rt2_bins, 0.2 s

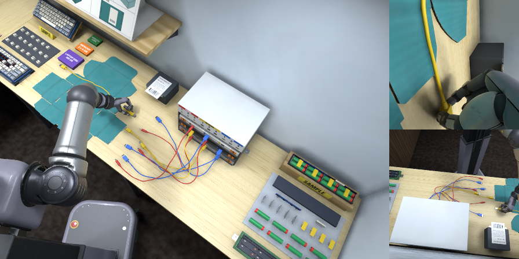R 541 -187 11, -29 -48 -83, 86 -51 0, 3, tips 13 28 103, 13 52 104, 6 36 57, -8 34 51. Base. Camera -92 -488 1130, 45 -2 -89, 7 -100 5

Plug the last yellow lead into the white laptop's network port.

0 128 128 135 128 128 128 255 128 130 127 128 126 127 128 128 127 128 128 127 128 128 128
